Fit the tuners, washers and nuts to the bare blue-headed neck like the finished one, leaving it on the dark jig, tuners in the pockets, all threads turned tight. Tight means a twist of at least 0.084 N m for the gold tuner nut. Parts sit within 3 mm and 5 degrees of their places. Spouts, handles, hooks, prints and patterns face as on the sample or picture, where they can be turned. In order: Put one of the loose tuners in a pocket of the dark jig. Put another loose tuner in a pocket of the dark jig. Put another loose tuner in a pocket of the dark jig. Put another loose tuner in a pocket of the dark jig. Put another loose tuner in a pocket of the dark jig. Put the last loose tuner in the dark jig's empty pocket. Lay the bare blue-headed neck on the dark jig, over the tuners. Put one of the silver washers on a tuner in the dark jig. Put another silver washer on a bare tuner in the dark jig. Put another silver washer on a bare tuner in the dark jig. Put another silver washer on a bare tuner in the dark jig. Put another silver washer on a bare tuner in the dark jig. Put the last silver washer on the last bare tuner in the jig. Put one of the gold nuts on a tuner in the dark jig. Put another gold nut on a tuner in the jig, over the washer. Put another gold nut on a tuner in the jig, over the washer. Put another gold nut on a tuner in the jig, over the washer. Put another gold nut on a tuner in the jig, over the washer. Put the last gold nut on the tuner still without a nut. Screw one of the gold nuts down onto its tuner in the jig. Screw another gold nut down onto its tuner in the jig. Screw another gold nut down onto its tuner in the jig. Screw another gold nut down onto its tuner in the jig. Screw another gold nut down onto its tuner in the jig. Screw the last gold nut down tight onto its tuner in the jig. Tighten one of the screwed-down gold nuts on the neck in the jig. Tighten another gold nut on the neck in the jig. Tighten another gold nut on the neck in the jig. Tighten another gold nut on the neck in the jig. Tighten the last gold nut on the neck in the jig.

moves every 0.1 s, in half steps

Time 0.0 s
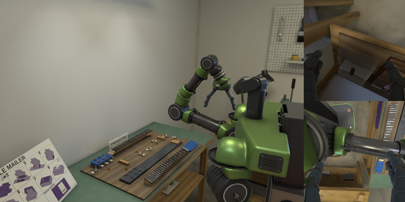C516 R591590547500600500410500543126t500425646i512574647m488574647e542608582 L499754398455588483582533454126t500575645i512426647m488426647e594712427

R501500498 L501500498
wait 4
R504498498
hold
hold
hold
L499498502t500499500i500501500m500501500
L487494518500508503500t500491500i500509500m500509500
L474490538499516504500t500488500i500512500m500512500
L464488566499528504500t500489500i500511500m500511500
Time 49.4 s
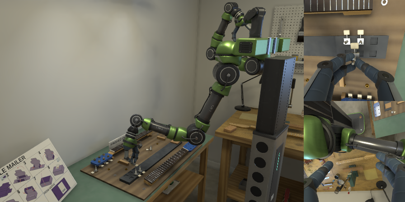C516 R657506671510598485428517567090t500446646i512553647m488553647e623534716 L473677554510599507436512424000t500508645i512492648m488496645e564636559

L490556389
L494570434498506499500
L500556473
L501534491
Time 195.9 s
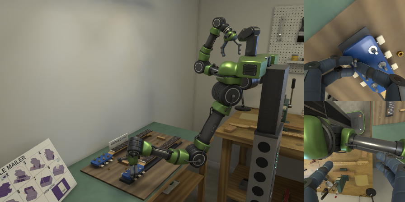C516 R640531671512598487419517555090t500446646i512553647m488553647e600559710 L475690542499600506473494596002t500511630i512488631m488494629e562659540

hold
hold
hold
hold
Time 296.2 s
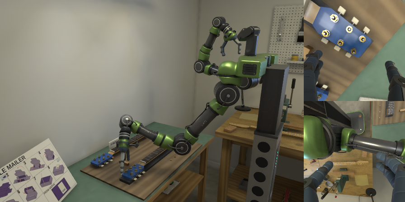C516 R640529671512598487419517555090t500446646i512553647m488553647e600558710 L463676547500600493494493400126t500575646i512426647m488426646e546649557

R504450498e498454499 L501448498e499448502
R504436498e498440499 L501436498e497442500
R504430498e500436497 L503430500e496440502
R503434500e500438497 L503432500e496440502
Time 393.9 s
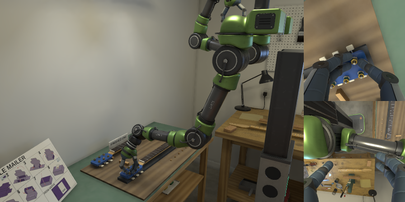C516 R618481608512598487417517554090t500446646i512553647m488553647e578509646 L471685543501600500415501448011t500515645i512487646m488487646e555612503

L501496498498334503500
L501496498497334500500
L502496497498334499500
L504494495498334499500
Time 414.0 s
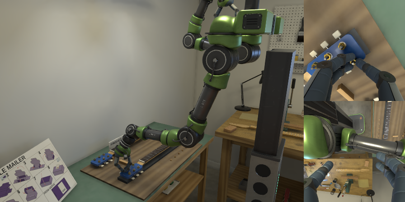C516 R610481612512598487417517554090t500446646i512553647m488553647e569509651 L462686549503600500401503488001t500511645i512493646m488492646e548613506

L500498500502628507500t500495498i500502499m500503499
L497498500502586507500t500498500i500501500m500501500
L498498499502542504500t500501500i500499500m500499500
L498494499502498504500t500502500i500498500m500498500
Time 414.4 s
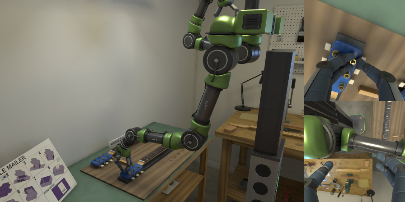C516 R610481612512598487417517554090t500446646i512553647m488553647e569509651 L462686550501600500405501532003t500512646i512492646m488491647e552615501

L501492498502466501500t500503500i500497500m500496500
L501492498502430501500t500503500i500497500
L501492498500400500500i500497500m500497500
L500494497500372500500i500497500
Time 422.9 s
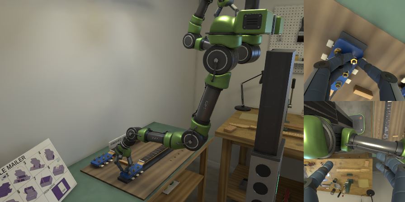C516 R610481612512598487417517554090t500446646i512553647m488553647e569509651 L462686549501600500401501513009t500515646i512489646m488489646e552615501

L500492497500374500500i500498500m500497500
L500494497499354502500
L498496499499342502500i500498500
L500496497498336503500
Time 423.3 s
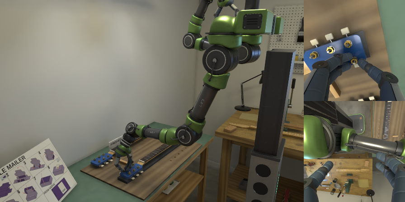C516 R610481612512598487417517554090t500446646i512553647m488553647e569509651 L463685549501600501420502440012t500516646i512487646m488486646e546612508

L500496497498334503500
L502496497497334500500
L504496498498334499500
L504496495498334499500
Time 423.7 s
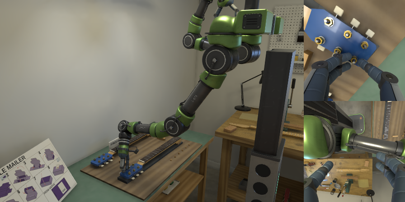C516 R610481613512598487417517554090t500446646i512553647m488553647e569509651 L462685549499600501497501400012t500516646i512486646m488486646e533605517

L505496496498334499500
L505496496500334497500
L504496498500334497500
L504496498500334497500
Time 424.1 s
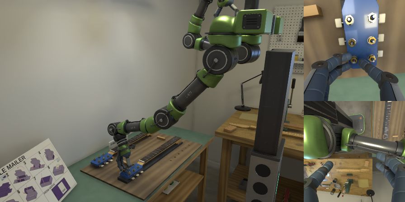C516 R610481613512598487417517554090t500446646i512553647m488553647e569509651 L463685549499600500577501436012t500516646i512486646m488486646e520596520

L504496498500334497500
L504496498501334498500
L504496498501334498500
L503496500501334498500
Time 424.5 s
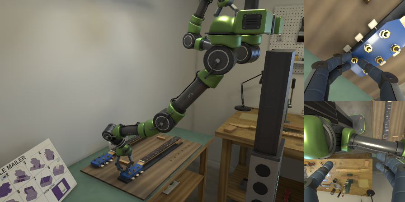C516 R610481612512598487417517554090t500446646i512553647m488553647e569509651 L463685549499600499600502508012t500516646i512486646m488486646e519598514

L503496500504334498500
L503498500503334500500
L503498500503334500500
L502498501503334500500
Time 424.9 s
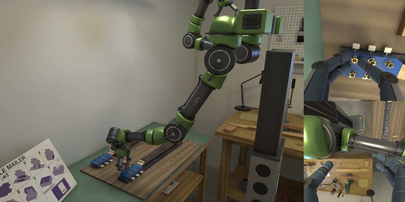C516 R610481612512598487417517554090t500446646i512553647m488553647e569509651 L462685549500600498546501589012t500516646i512486646m488486646e531607505

L502498501503334500500
L500500500502334501500
L500502500502340504500t500494499i500504500m500504500
L500504500502354504500
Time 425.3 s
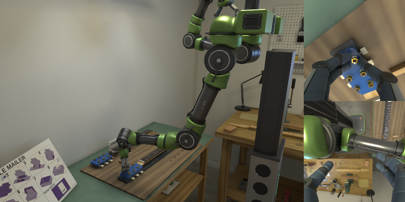C516 R610481612512598487417517554090t500446646i512553647m488553647e569509651 L462685549502600499460502592008t500513646i512488646m488488646e545613500

L500504500502368504500t500494500m500504501
L497502500502404504500t500501500i500504500m500504500
L498502499501442506500i500504501m500505500
Lt500499499i500499500m500503499
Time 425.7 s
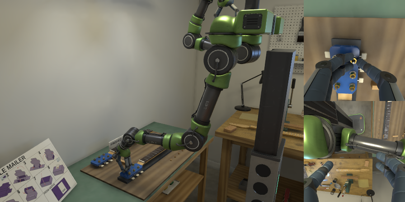C516 R610481613512598487417517554090t500446646i512553647m488553647e569509651 L462686550501600500420500560005t500513646i512491647m488492647e552615500

Lt500494498i500501499
Lt500491497i500503498m500504498
Lt500494498i500502499m500503498
L501502498500502500500t500495498i500502499
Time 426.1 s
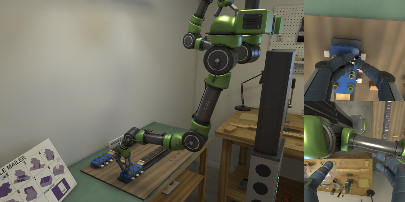C516 R610481612512598487417517554090t500446646i512553647m488553647e569509651 L462686550499600500419499559000t500509644i512491646m488493646e552615500

L502502497498518499500i500502499m500503499
L502502497498538499500
L504504495498570499500
L505504496498600499500
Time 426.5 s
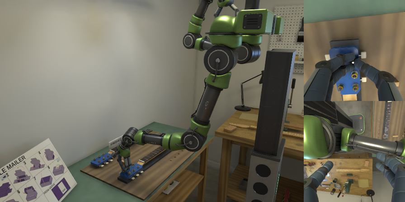C516 R610481613512598487417517554090t500446646i512553647m488553647e569509651 L462686550500600499434501575000t500508644i512492645m488495645e551615500

L504504495500628500500
L504504498501648498500
L502502497503660500500
L502502497504664498500
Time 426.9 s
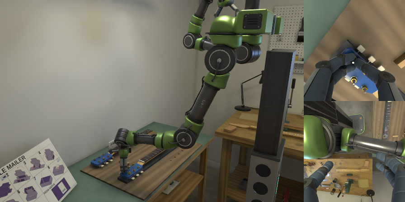C516 R610481613512598487417517554090t500446646i512553647m488553647e569509651 L463686550500600498505502600000t500508644i512493645m488496645e542612501

L502502497504668498500
L502502497502668497500
L504502495502668497500
L502502497501668498500
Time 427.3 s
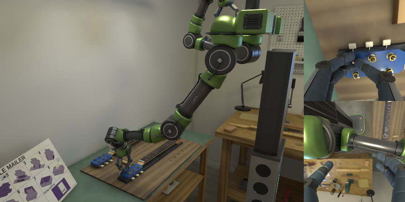C516 R610481612512598487417517554090t500446646i512553647m488553647e569509651 L463686549499600499581502559000t500508644i512493645m488496644e527604507

L504502495500668497500
L502502497500668497500
L502502497498668496500
L501502496498668496500
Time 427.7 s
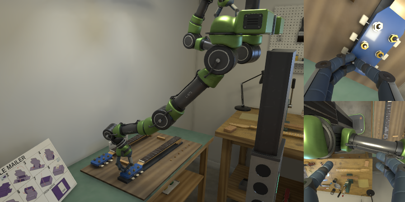C516 R610481612512598487417517554090t500446646i512553647m488553647e569509650 L463686549498600500596502473000t500508644i512493645m488497644e517595516

L501502496498668496500
L502502497498668499500
L502502497498668499500
L502502497497668500500
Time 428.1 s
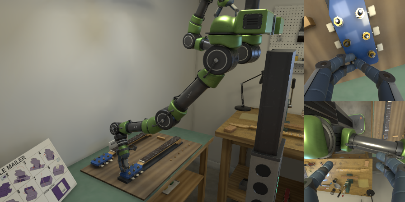C516 R610481612512598487417517554090t500446646i512553647m488553647e569509650 L462686549499600501539502408000t500508644i512493645m488496644e522597521

L502502497497668500500
L501502498497668500500
L501502498497668500500
L501502498497668500500
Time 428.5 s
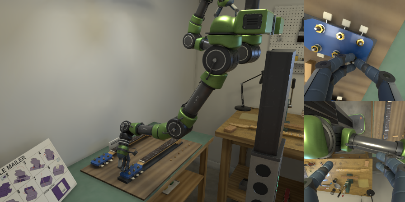C516 R610481612512598487417517554090t500446646i512553647m488553647e569509651 L462686549501600502453502412000t500508644i512493645m488496644e536606515

L503502500499668502500
L504502498498668503500
L504502498499662504500
L504502498499650504500
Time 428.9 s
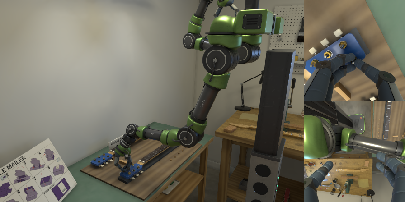C516 R610481612512598487417517554090t500446646i512553647m488553647e569509651 L462686549502600500402502481000t500508644i512493645m488496645e548613506

L503502500500636503500t500497499
L501502498502600504500t500498500i500500501m500498501
L501502498502556504500t500502501i500497501m500494501
L502500497500510503500t500506501i500494501m500491501
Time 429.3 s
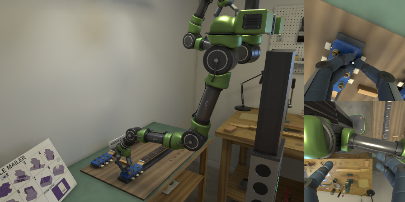C516 R610481612512598487417517554090t500446646i512553647m488553647e569509651 L462686550500600500405500532000t500509644i512491646m488494645e552615501

L502496497500476500500t500507501i500494501m500490502
L502494497500442500500t500507501i500495501m500492502
L501492496500410500500t500504501m500496501
L501492496500384500500t500501500i500499500m500499500
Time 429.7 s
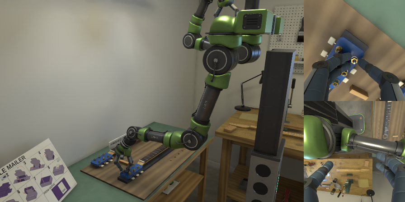C516 R610481612512598487417517554090t500446646i512553647m488553647e569509651 L462685549501600500400501501014t500516646i512486647m488485647e552614502

L500494497499368502500t500499500
L500496497499362502500
L498496499499360502500
L500498497499358502500
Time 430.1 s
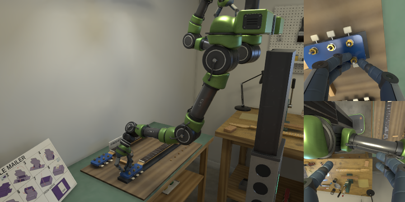C516 R610481613512598487417517554090t500446646i512553647m488553647e569509651 L462685549501600501426501433012t500515645i512486647m488485647e545611509

L501500496499358502500t500499500i500501500m500501500
L502502497499358502500t500495500i500505500m500505500
L502504497497360500500
L504504495497386500500t500495500i500505500m500505500
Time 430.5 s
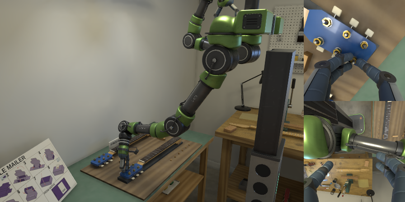C516 R610481612512598487417517554090t500446646i512553647m488553647e569509651 L462686549499600501493501400005t500512646i512490647m488489647e533605517

L504502495498428499500t500500499i500505500m500505500
L504500495498466499500t500501500i500500499m500505500
Lt500499500i500501500m500501500
L502500497t500494499i500503499m500502499
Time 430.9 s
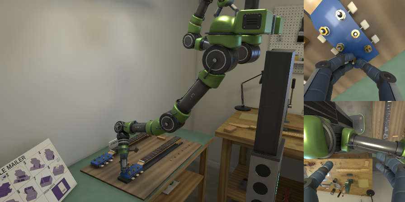C516 R610481613512598487417517554090t500446646i512553647m488553647e569509651 L463686549500600500515500401004t500512646i512491647m488491647e527601520

Lt500492498i500505499m500503498
Lt500494497i500505498m500504497
L501500498500512500500t500495498m500504498
L501502498500532500500
L500502500502566501500
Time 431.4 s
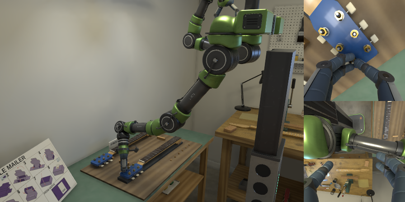C516 R610481612512598487417517554090t500446646i512553647m488553647e569509651 L462686549500600499511499401000t500507644i512492646m488494645e528601520

L500502500503598500500
L500502500500624500500
L500502500500636500500t500496499i500502500m500501500
L500502500499642502500
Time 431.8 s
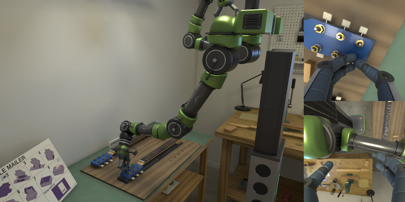C516 R610481612512598487417517554090t500446646i512553647m488553647e569509651 L462686549501600501455501411000t500507644i512495645m488496645e537607515

L500502500499644502500
L503502500500644503500
L503504500500644503500
L503504500500640503500
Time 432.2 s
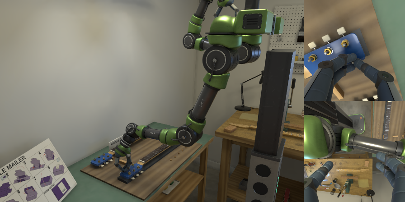C516 R610481612512598487417517554090t500446646i512553647m488553647e569509651 L462686549501600500406501467000t500507644i512496645m488496645e548613506

L503504500500634503500
L503502500500612503500m500501500
L503502500502572504500t500500499i500497500m500497500
L502500497500520503500t500506501i500492501m500491502
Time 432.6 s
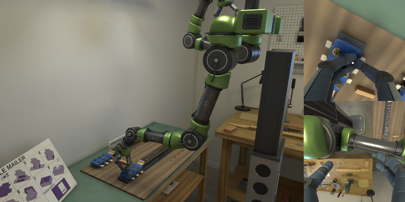C516 R610481612512598487417517554090t500446646i512553647m488553647e569509651 L462686550501600500404501528000t500507644i512495645m488496645e552615501

L504490495502462501500t500509501i500490501m500489502
L504480495500416500500t500509502i500490502m500488503
L502468497500382500500t500506501
L500460500499360502500t500502500i500498500m500497500
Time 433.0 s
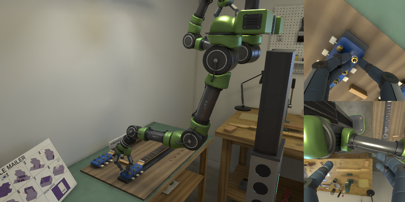C516 R610481612512598487417517554090t500446646i512553647m488553647e569509651 L463684549502600500400502498014t500517646i512485647m488485647e551614503

L509466511499348502500
L518476526498342503500t500499500m500501500
L529490538498340503500t500499500
L534498545496342502500
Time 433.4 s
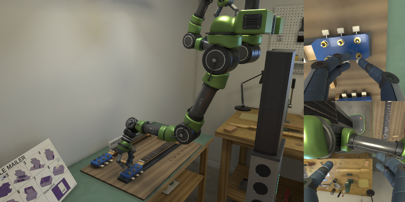C516 R610481612512598487417517554090t500446646i512553647m488553647e569509651 L465680552501600501434501425014t500517646i512485646m488485647e543610512

L530500534497378500500
L519498519497426500500
L511498505498468499500
hold
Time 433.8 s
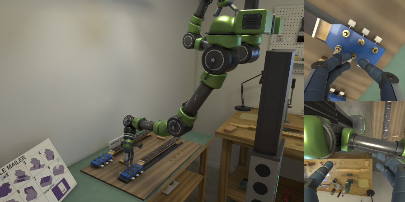C516 R610481613512598487417517554090t500446646i512553647m488553647e569509651 L468680557499600500481500402014t500516646i512485646m488485647e537606519

hold
hold
L501510498500476500500t500499500i500501500
L500522500500450500500
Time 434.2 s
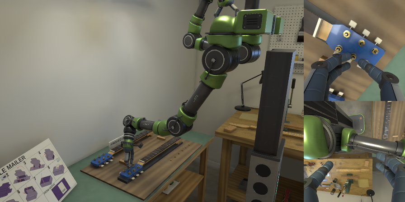C516 R610481612512598487417517554090t500446646i512553647m488553647e569509651 L468680557500600500484500401014t500516646i512485646m488485647e536605520

L500528500500416500500
L502526501500392500500
L503516500500372500500
L504506498500362500500
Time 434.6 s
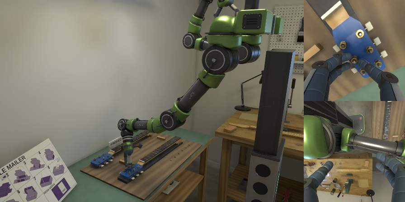C516 R610481613512598487417517554090t500446646i512553647m488553647e569509651 L468685557499600500535500406013t500515646i512486646m488485647e527599524

L505498496501356498500
L504496495501352498500
L502496497501352498500
L504498498500352497500
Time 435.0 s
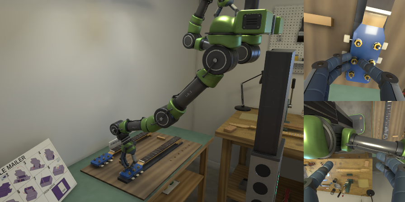C516 R610481612512598487417517554090t500446646i512553647m488553647e569509651 L468685557499600500591501459013t500515646i512486646m488485647e521596522

L503498500501352498500
L503498500501352498500
L503498500501352498500
L504496501501352498500
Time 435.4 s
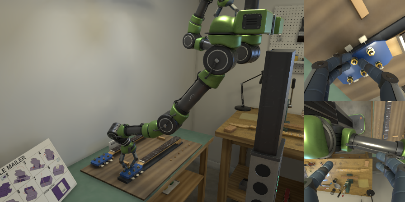C516 R610481612512598487417517554090t500446646i512553647m488553647e569509651 L468685558499600499593501537013t500515646i512486646m488485647e525602514

L503496500501352498500
L503496500503352500500
L503498500503352500500
L503498500503352500500
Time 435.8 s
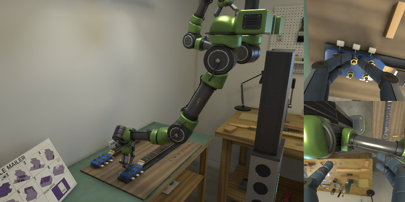C516 R610481612512598487417517554090t500446646i512553647m488553647e569509651 L468685558500600499538501592013t500515646i512486646m488485647e538610506

L501500498502352501500
L501502498502354501500t500495500i500504501m500505500
L500502500502360501500m500506500
L500502500502368504500t500499500i500505500m500506500
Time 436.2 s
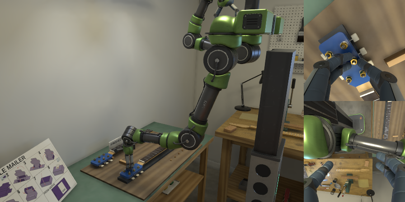C516 R610481612512598487417517554090t500446646i512553647m488553647e569509651 L468686558501600499461502592008t500513646i512488647m488488647e549614501

L499502502502396504500i500506499m500506499
L499502502502436504500i500506499m500501499
Lt500495498i500502499m500502499
Lt500493497i500502498m500504498
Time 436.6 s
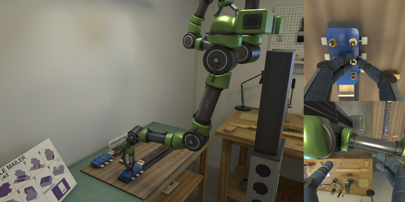C516 R610481612512598487417517554090t500446646i512553647m488553647e569509651 L468686558500600500425500566004t500513646i512492647m488490647e553615501

Lt500493498i500503498m500505498
Lt500496499
hold
L502498497500508500500
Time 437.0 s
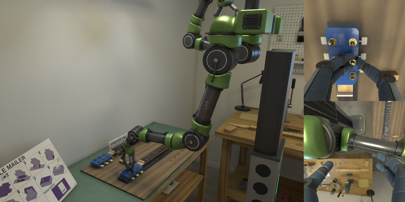C516 R610481613512598487417517554090t500446646i512553647m488553647e569509651 L467686558500600500424500565002t500511645i512492646m488491647e553615501

L504498498500524500500
L504500498500546500500
L503500500500566500500
L504500498500586500500
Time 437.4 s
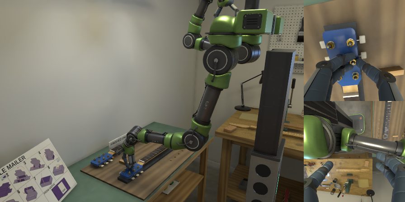C516 R610481612512598487417517554090t500446646i512553647m488553647e569509651 L468686558500600500438500578002t500511645i512492646m488492646e552615501

L503500500500604500500
L503500500501624498500
L503500500501642498500
L504500498501654498500t500495498
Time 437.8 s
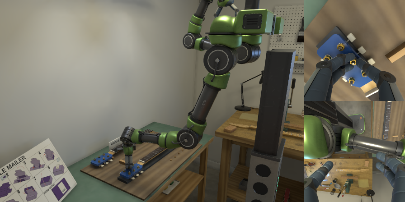C516 R610481612512598487417517554090t500446646i512553647m488553647e569509651 L468686558500600499494501600002t500511645i512492646m488492646e545613503

L504500498503660500500t500494498i500504499m500504499
L502500497503662500500
L502500497501664498500
L504498495500664497500t500494498
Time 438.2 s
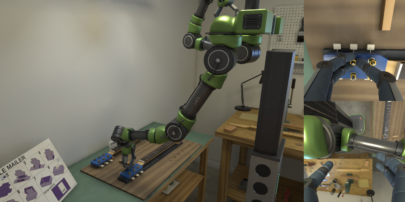C516 R610481613512598487417517554090t500446646i512553647m488553647e569509651 L468686558499600500573501569001t500511645i512493646m488492647e531606509

L504500495500664497500
L502500494498664499500
L501500496498664499500
L501500496497664500500
